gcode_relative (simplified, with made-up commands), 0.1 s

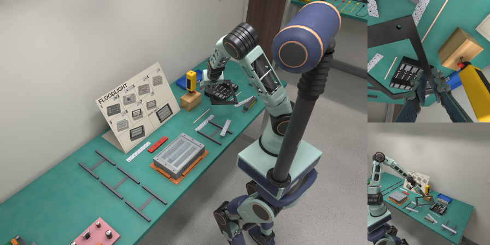R 526 -89 157, 41 -32 -85, 57 82 -3, 13. Base. Camera -361 816 1112, 56 -46 -69, -64 -77 -1

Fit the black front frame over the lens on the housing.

G91 G1 X-7.4 Y21.5 Z-1.6 A-0.3 B0.4 C-3.4 S0.0
